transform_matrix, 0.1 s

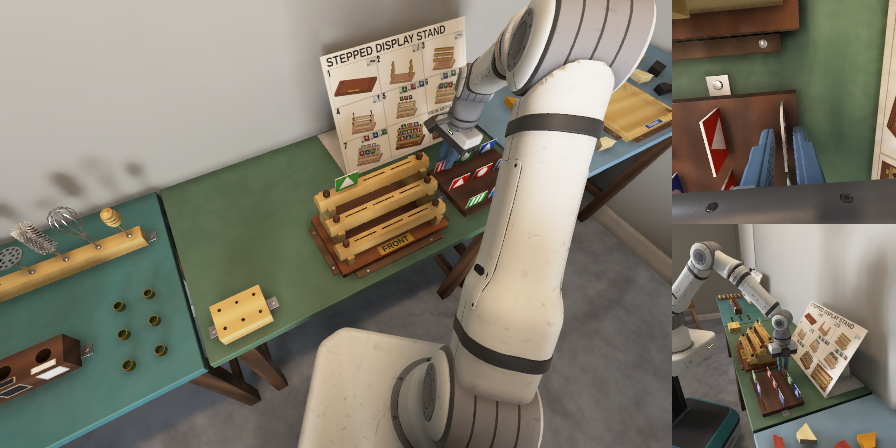R 642 -13 53, 0 1 -100, 79 62 0, 16. Camera -6 163 673, 54 10 -83, 18 -98 0
matrix: -0.616 0.788 -0.004 0.642 0.788 0.616 0.005 -0.013 0.007 0.000 -1.000 0.053; gripper: 0.016

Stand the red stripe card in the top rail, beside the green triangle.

matrix: -0.615 0.788 -0.002 0.642 0.788 0.615 0.006 -0.013 0.006 0.002 -1.000 0.046
